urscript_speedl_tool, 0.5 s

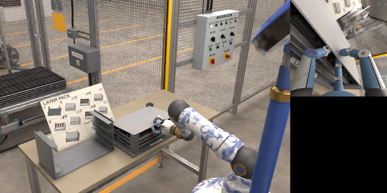R 67 866 1464, -66 19 72, 58 -49 66, 18, tips 0 -22 147, 8 7 139, -17 9 147. Base. Camera 1773, 1 43 90, 100 -1 0

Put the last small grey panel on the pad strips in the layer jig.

speedl(in_tool([0.000, 0.000, 0.000, 0.00, 0.00, 0.00]), a=5)
rq_move(202)
set_thumb([0.000, 0.000, 0.000])
set_index([0.024, 0.015, 0.007])
set_middle([-0.003, 0.006, 0.000])
set_base([0.000, 0.000, 0.000])
